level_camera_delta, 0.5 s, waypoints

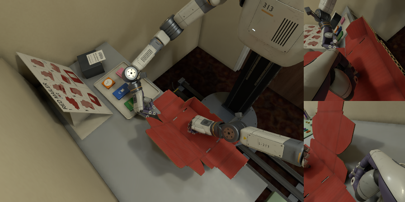R -53 879 398, 71 65 -27, -36 1 -93, 0, tips 21 44 81, 18 47 124, 6 43 74, -10 40 66, -22 39 60. L 129 889 312, -27 96 -8, 70 14 -70, 0, tips 21 -44 81, 17 -48 124, 6 -43 75, -10 -40 67, -22 -39 60. Base. Camera 1725, -7 88 47, 100 8 0

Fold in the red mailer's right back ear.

R555492500504519521500t500500500i499501500m500500500r500500500l500500501 L500513501500500499500t500500500i498484503m500500500r500500500l500500500 B500500500
